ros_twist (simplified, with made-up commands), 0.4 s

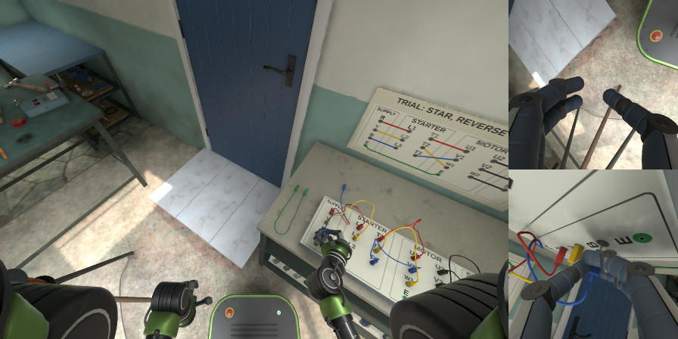R 375 -269 857, 74 -6 -67, -25 90 -37, 0, tips 0 -9 146, 12 -3 142, -12 12 146. L 192 221 752, 43 7 -90, -89 -16 -44, 21, tips 0 20 145, 12 -19 147, -12 -19 147. Base. Head 0 53. Camera 104 0 1607, 61 0 -80, 0 -100 0

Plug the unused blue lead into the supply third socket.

right_twist: {linear: {x: -0.001, y: 0.001, z: -0.009}, angular: {x: 0.00, y: 0.00, z: 0.00}}
right_gripper: {position: 0.000}
right_thumb: {thumb_x: 0.000, thumb_y: 0.014, thumb_z: -0.010}
right_index: {index_x: 0.000, index_y: -0.009, index_z: -0.007}
right_middle: {middle_x: 0.000, middle_y: -0.008, middle_z: -0.005}
left_twist: {linear: {x: 0.000, y: 0.000, z: 0.000}, angular: {x: 0.00, y: 0.00, z: 0.00}}
left_gripper: {position: 0.021}
left_thumb: {thumb_x: 0.000, thumb_y: 0.000, thumb_z: 0.000}
left_index: {index_x: 0.000, index_y: 0.000, index_z: 0.000}
left_middle: {middle_x: 0.000, middle_y: 0.000, middle_z: 0.000}
cmd_vel: {linear: {x: 0.000, y: 0.000}, angular: {z: 0.000}}
head: {pan: 0.00, tilt: 0.00}
